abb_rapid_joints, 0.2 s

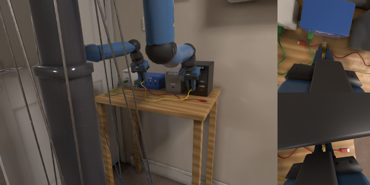R joints -3 -3 91 -1 -64 3, 510 -198 53, 41 1 -91, 1 -100 0, 15. L joints -22 -1 95 -9 -71 24, 495 86 79, 41 0 -91, 1 -100 1, 15. Torso joints 801. Base. Camera -493 -494 369, 80 51 -31, 52 -85 -6
T_ROB_R: MoveAbsJ [-2.9,-2.5,91.2,-1.0,-64.3,2.6], vmax, fine, tool0;
T_ROB_R: g_MoveTo 14.6;
T_ROB_L: MoveAbsJ [-21.9,-1.4,94.6,-9.3,-70.6,23.9], vmax, fine, tool0;
T_ROB_L: g_MoveTo 14.6;
Set_torso [800.9];
Set_base [0.0,0.0,0.0];

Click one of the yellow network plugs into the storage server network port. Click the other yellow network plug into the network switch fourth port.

T_ROB_R: MoveAbsJ [-2.7,-2.5,91.3,-0.8,-64.4,2.4], vmax, fine, tool0;
T_ROB_R: g_MoveTo 32.6;
T_ROB_L: g_MoveTo 0.0;
